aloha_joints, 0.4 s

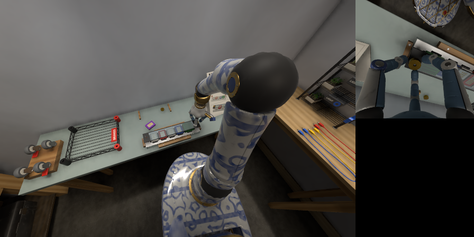R joints 14 10 9 128 -2 42 -98, 396 -32 77, 0 0 -100, -8 100 0, 35, tips 0 -26 146, 22 13 147, -22 13 147. Torso joints 519. Base. Camera 12 140 673, 57 -9 -81, -15 -99 0
[0.246, 0.175, 0.161, 2.238, -0.040, 0.731, -1.705, 0.25, 0.000, -0.026, 0.146, 0.022, 0.013, 0.147, -0.022, 0.013, 0.147, 0.519, 0.000, 0.000, 0.000]

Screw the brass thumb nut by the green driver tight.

[0.349, 0.179, 0.273, 2.239, -0.071, 0.732, -2.528, 0.18, 0.000, -0.022, 0.146, 0.018, 0.010, 0.147, -0.017, 0.010, 0.147, 0.519, 0.000, 0.000, 0.000]
